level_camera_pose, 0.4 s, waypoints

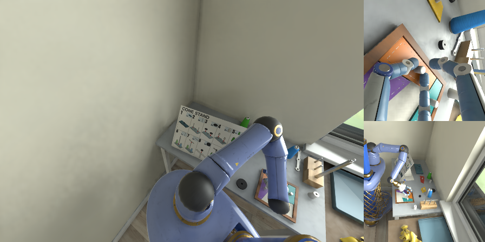R 535 789 246, 55 60 58, 83 -45 -33, 22, tips 0 -20 146, 15 9 145, -17 10 147. Base. Camera 822, 0 76 66, 100 0 0
R634697312555560558583455467022t500500500i500500500m500500500 B500500500

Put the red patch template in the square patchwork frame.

R633695311555560558583455467025i502501500
